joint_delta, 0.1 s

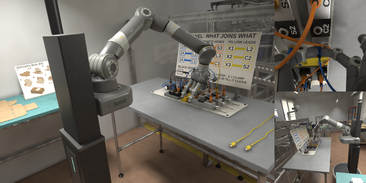R joints -17 56 -50 93 -102 -77 -25, 623 -122 71, -2 19 -98, -99 12 5, 5, tips 0 -17 159, 30 95 176, 0 11 162, -30 99 175. Torso joints 809. Base. Camera -375 -801 521, 58 75 -32, 77 -63 -8

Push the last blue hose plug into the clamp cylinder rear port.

R500499500500500500500495t500516489i500506497m500475481r500506497 B500500500
